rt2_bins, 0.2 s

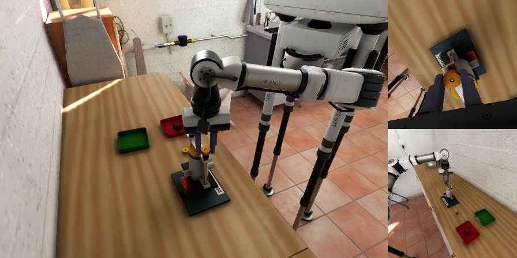R 757 -10 1140, 0 0 -100, 78 -63 0, 26. Base. Camera 1114 306 1561, -57 -57 -60, -70 72 -2

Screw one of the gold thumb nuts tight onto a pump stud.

0 128 128 128 128 128 43 254 128 128 128
